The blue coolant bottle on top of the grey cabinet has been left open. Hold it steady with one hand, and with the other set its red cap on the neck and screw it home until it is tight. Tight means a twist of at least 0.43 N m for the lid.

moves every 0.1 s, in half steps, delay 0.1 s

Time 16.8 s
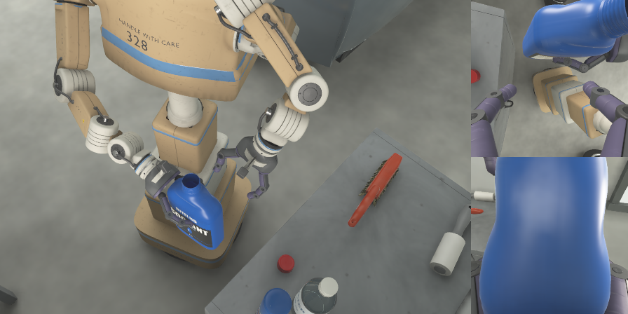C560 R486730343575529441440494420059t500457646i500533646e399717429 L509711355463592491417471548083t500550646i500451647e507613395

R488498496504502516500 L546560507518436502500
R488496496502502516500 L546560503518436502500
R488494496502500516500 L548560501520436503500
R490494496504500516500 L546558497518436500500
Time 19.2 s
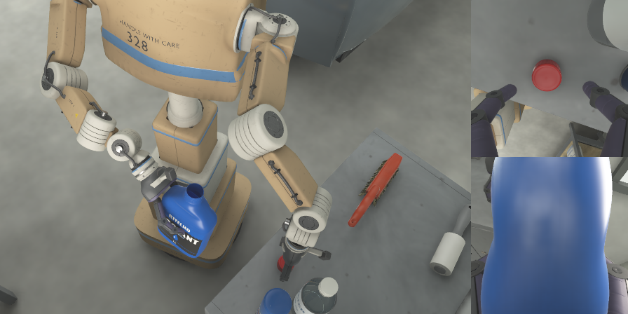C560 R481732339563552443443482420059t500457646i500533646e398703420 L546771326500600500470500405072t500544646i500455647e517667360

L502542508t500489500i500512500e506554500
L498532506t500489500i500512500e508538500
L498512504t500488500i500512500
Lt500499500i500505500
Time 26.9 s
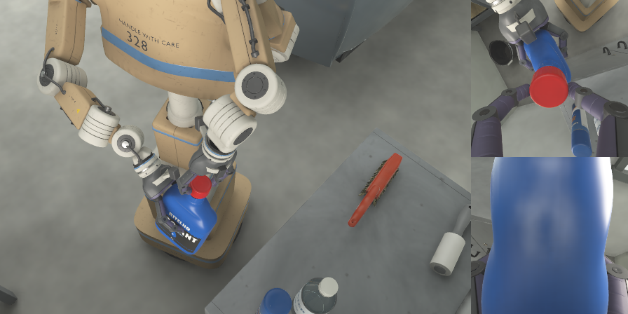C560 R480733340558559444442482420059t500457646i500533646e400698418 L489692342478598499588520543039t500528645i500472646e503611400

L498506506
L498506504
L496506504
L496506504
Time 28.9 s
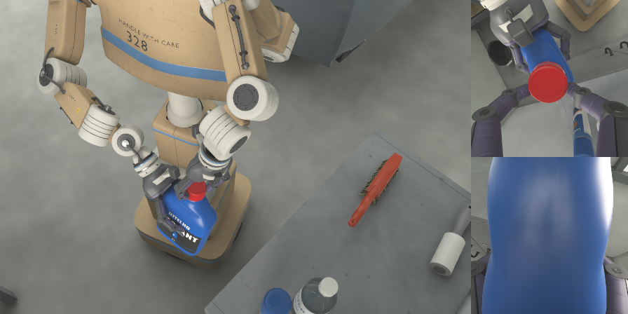C560 R481731340558559444442481420059t500457646i500532646e400697417 L488698342478598499588520543040t500527645i500471646e501613399

R502478504e504472490 L500480508498500500500t500510500i500492500
R500476504e504474490 L498480508496500498500t500509501i500491500
R500478504e504476492 L496482510496500496500i500495501
R500482504 L496486510496500496500i500499500
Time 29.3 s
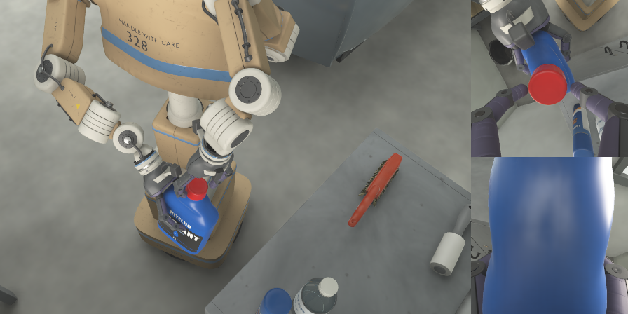C560 R482728340558559444442482420059t500457646i500533646e400693416 L488694342479598497588520543057t500537646i500463646e501612402

R498486504 L498490508i500501500
L498494506498500500500
R498488506
hold
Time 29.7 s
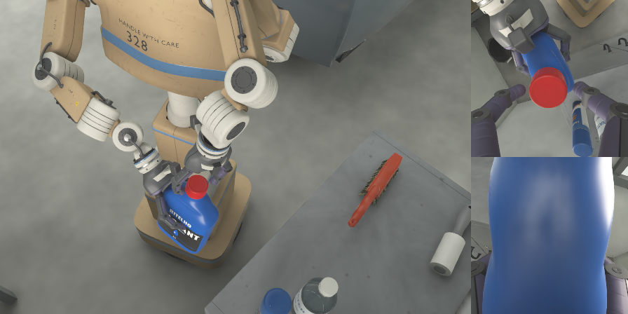C560 R482726340558559444442482420059t500457646i500533646e400692416 L487693343480598496588520542059t500538646i500462646e500611403

hold
R496492506500500502500
hold
L498496504500500498500t500488500i500512500
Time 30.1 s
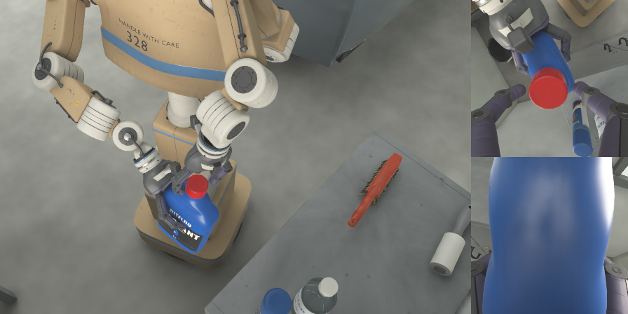C560 R482726340558560444442481420059t500457646i500533646e400691416 L487693343480598496588520543059t500538646i500462646e500611403

L498496504498500496500
Lt500488500i500512500
R498494506 Lt500499500i500501500
Lt500487496i500519495
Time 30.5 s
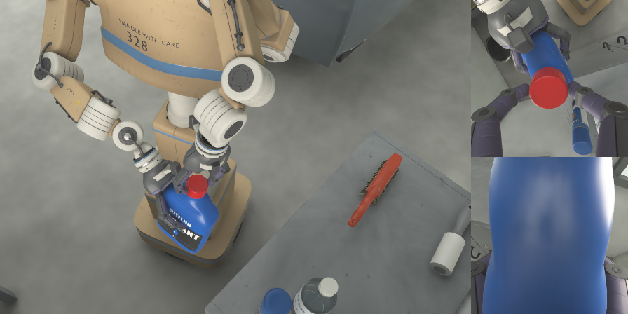C560 R482726340558560444442482420059t500457646i500533646e400691416 L487693343482598495589519542043t500529647i500470647e499611404

Lt500475490i500536485
Lt500467485i500546476
hold
Lt500467485i500546476
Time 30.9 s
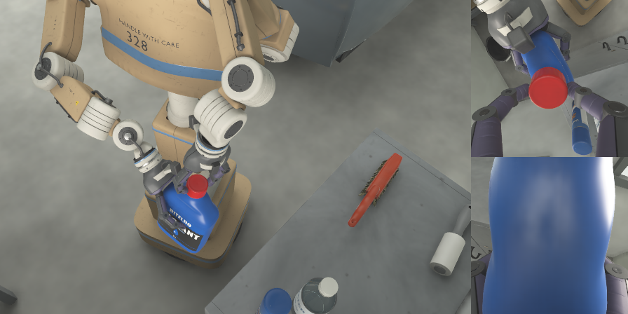C560 R482726340558559444442482420059t500457646i500533646e400692416 L487693343482598495589519542039t500527646i500471646e499611404

Lt500468486
hold
L498496506498510498500t500466484i500549473
L498496504494528498500
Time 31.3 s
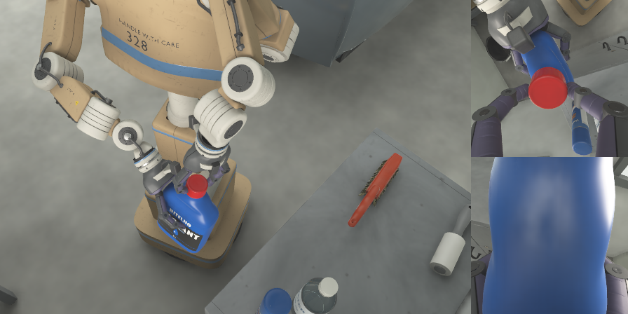C560 R482726340558559444442482420059t500457646i500533646e400692416 L487693343482598495589519542039t500527646i500471646e498612404

L498498504490554498500
R498494504 L498498504486578496500
L498498504482592494500
L498500506480602493500e492510488
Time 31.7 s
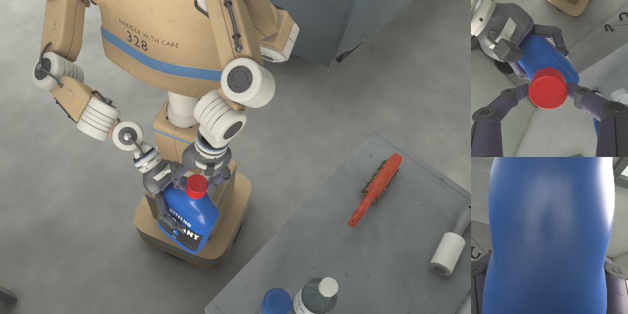C560 R482726340558559444442482420059t500457646i500533646e400692416 L487693343482598495598518497039t500527646i500471646e496613403

L498500506480606493500
L500500506480608493500e498506488
L500500506480610493500e502504490
L498500506480610493500e504502490
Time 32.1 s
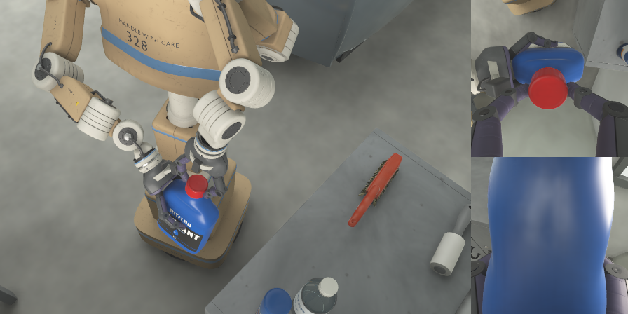C560 R482726340558559444443481420059t500457646i500532646e400692416 L487693343482598495567509426039t500527646i500471646e495614402

L498500504484584496500
L498498504492542498500
hold
hold
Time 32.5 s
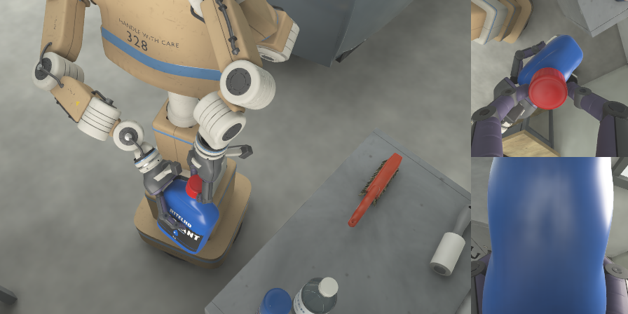C560 R482726340558559444443481420059t500457646i500532646e400692416 L487694343481598496525500403039t500527646i500471646e495614402

L500498506498504500500
L500498506494520498500
L500500506492540498500e502504492
L498500504488564496500e506502490
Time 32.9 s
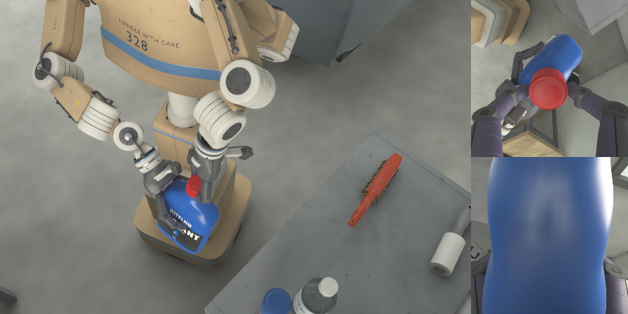C560 R482726340558559444443481420059t500457646i500532646e400692416 L487693343482598495515498401039t500527646i500471646e494615402

L498498504484586496500e504502492
L500498504480598495500e502502492
L500500506480604493500e502502492
L500498506478608493500
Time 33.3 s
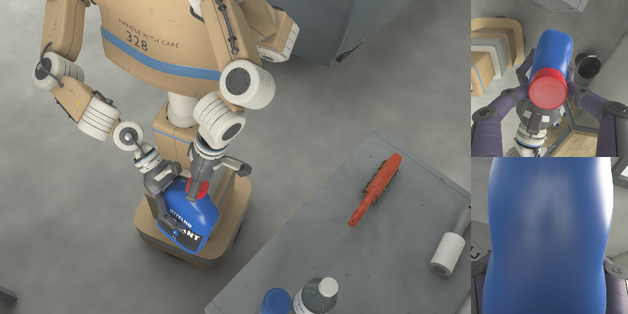C560 R482726339558560444442481420059t500457646i500532646e400691416 L487694343481598495452487413039t500527646i500471646e495614402

L498498504480608493500e500506490
L498500504480610493500e504502490
L500498504480610493500i500550473e504502492
L500498504500500500500t500466484e502502492
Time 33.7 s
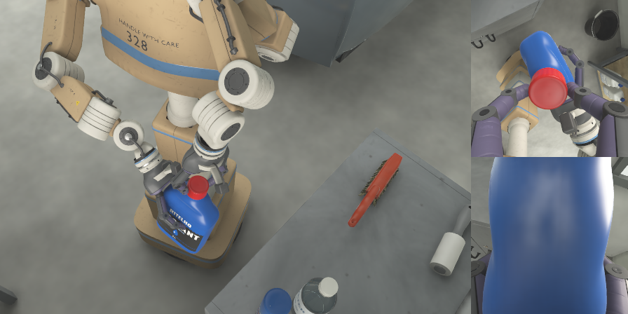C560 R482726339558560444442481420059t500457646i500532646e400691416 L487694343482598495405481477039t500527645i500471646e494614402

R496494506500500502500
hold
hold
R498492506 L498496506
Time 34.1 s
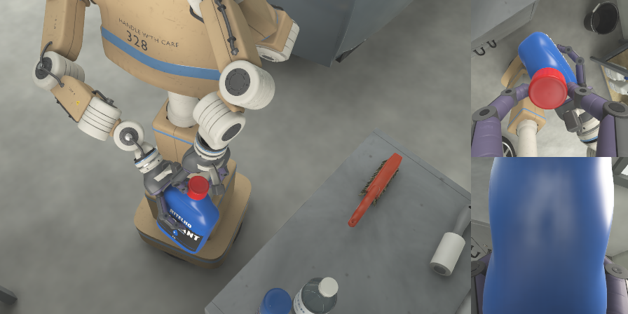C560 R482726339557560444443481420059t500457646i500532646e400691416 L487694343482598495408481467039t500527645i500471646e495614402

hold
L498496504498512498500
L500498504494532498500e504504492
R498494506500500500500 L500498504488556498500
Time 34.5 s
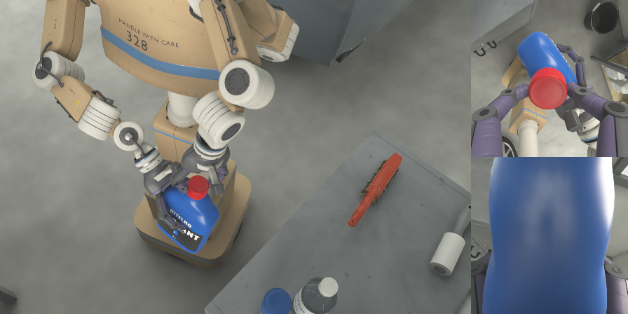C560 R482726340557560444443481420059t500457646i500532646e400691416 L487694343482598496406481470039t500526645i500471646e494614402

R498492506 L500498504484578496500e502502492
L498498504482594494500e506500492
L498496506480604493500e504502492
L498498506480602495500e502504490
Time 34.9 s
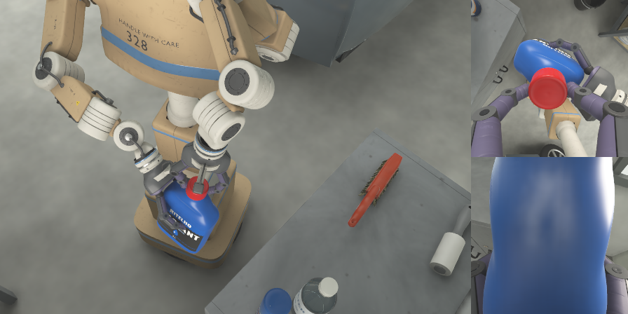C560 R482726339557560444442481421059t500457646i500533646e400691416 L487694343482598495407484533039t500527645i500471646e495614402

L498498504482590496500
L500498504486570496500e504502490
L498498504490552496500
L498496504492540498500
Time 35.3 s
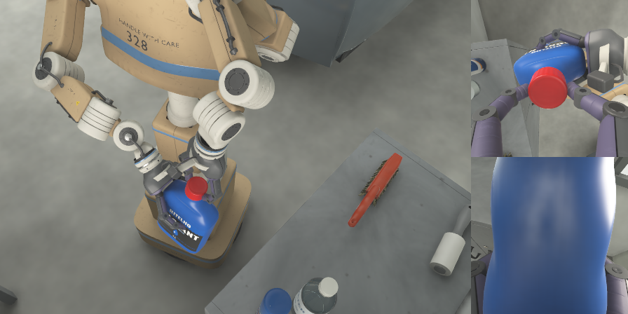C560 R482726339557560444442482421059t500457646i500533646e400691416 L487694343482598495442493581039t500526645i500471646e495614402

L498496504492536498500e504502492
R498494506500500500500 L498498504500494500500
hold
R498492506500498502500
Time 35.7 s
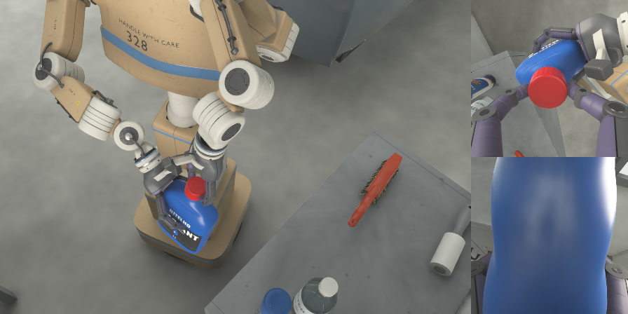C560 R482726340557559443441482421059t500457646i500533646e400692416 L487694343482598495449494586039t500526645i500471646e495614402

hold
hold
L500496504498508500500
L500496506496518498500
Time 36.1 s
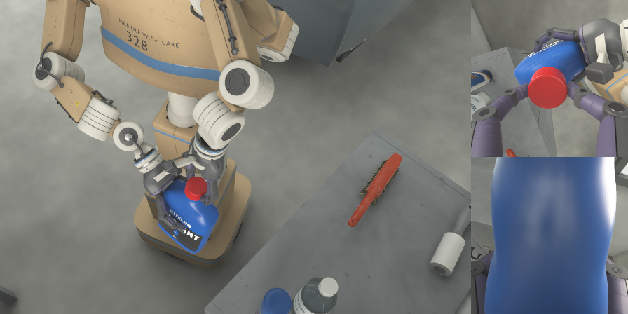C560 R482726339558560444442482421059t500457646i500533646e400691416 L487694343482598495449495586039t500526645i500471646e495614402

L498496506496518498500
L498498504498516500500
L498498504498510500500
hold
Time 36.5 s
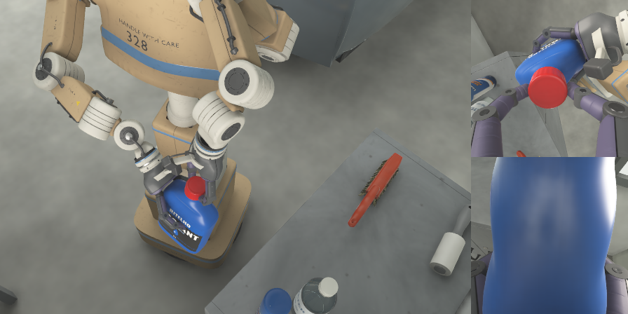C560 R482726339557559443440482422059t500457646i500533646e400692416 L487694343481598496459496591039t500526645i500471646e495615402

hold
hold
L498496506498506500500
R498492506500496502500 L498496504498508500500
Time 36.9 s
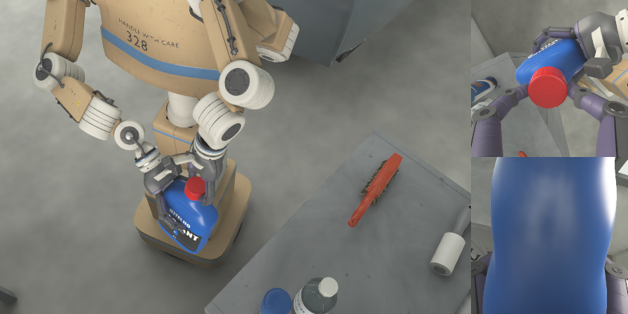C560 R482726339557559443440482422059t500457646i500533646e400692416 L487694343482598495459497591039t500526645i500471646e494614402

hold
L498498504498506500500
R498494506
hold
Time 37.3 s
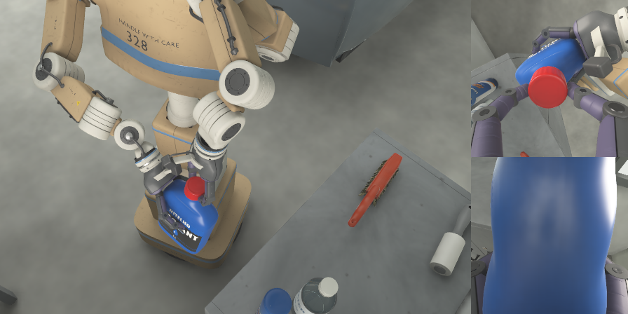C560 R482726339557559443440482422059t500457646i500533646e400692416 L487694343481598495461497592039t500526645i500471646e494615402

hold
Lt500472489i500544479
Ri500454479 Lt500478492i500536485
Lt500484496i500527491
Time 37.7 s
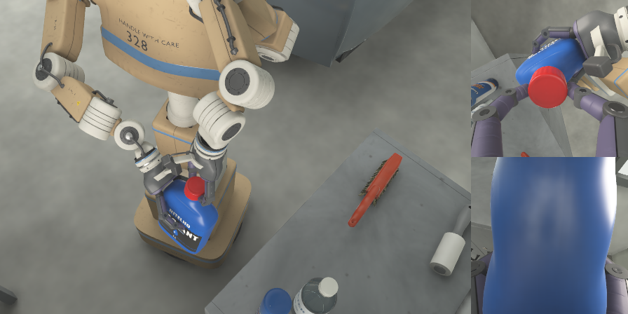C560 R482726339557559443440482422059t500457646i500533646e400692416 L487694343481598495461497592039t500526645i500471646e494615402

Lt500490498i500519495
Lt500492498i500515496
Lt500493499i500512497
Lt500495499i500509498
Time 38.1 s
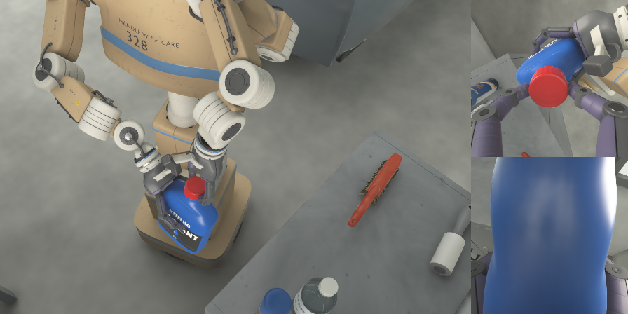C560 R482726339557559443441482421059t500457646i500533646e400692416 L487694343481598495462497592040t500528646i500471646e494615402

R500492506500498500500 L498496506498504502500i500508498
R504494508500498496500 L498496506496502506500t500495499i500507499
R508494510502498492500 L498498508494502510500t500496499i500506499
R510496512502498490500 L498498510492502514500e512490504
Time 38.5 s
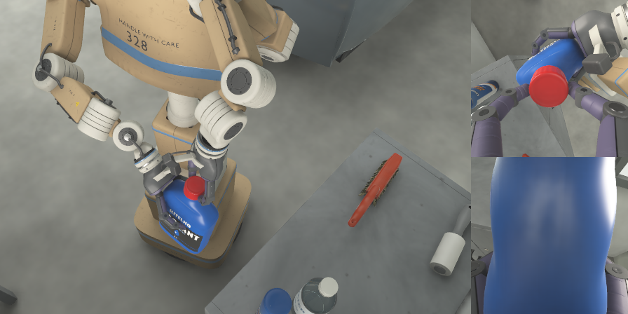C560 R482726340559557444441484421059t500457646i500533646e399694416 L487694343478597494463498593041t500529646i500471646e494614403

R512496512502500488500 L496498510490500514500i500506499e514488504
R512494512502500488500 L496498508492500514500i500505499e510494502
R510494510502498490500 L496498508492500512500t500496499
R506494508500498494500 L496498506494500508500
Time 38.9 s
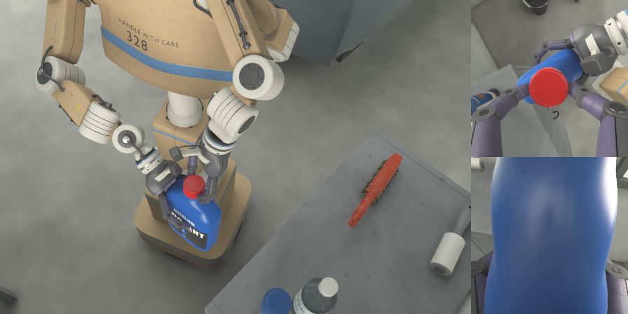C560 R485726341565552445439492421059t500457646i500533646e399698418 L486694344469594488463500593042t500529646i500470647e496612406

R504494506500500498500
L498496504500500502500
Li500505499
hold
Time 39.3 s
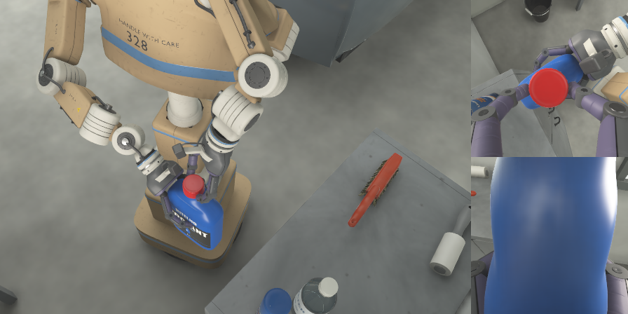C560 R486726341567551445439494421059t500457646i500533646e399698418 L486694344466593486462500593042t500529646i500470647e496612406

Lt500494499i500510498
Lt500483495i500525492
Lt500471488i500541481
Lt500464483i500550473
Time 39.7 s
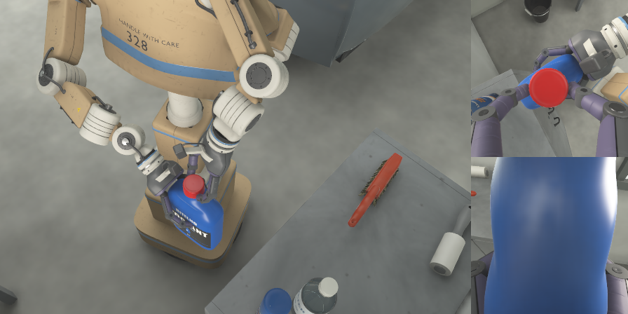C560 R486726341567551445439494421059t500457646i500533646e399698418 L486694344466593486462500593040t500528646i500471646e496612406

hold
hold
L498494504
L498492504t500466484
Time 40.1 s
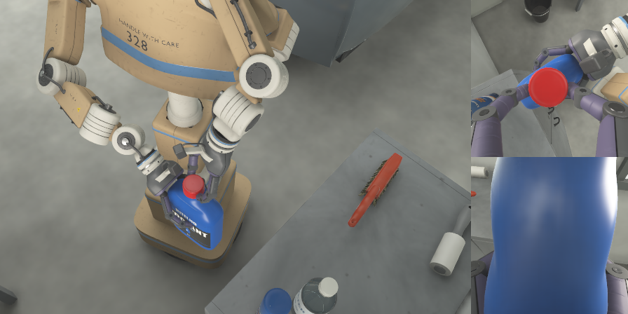C560 R486726341567551445439494421059t500457646i500533646e399698418 L486694344466593486462500593038t500526645i500472646e496612406

L496490504
hold
L498492506
hold
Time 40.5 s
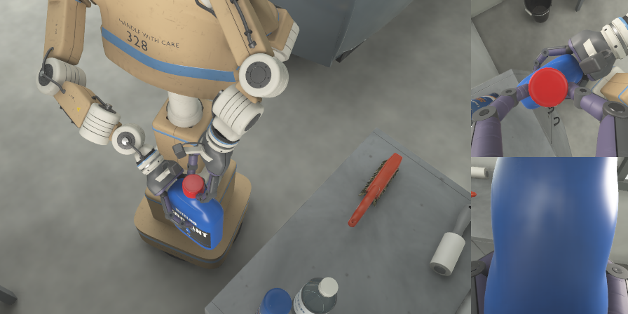C560 R486726341567550445439494421059t500457646i500533646e399698418 L486694344466593486462500593038t500526645i500472646e496612406

hold
R498494506500500502500
hold
hold
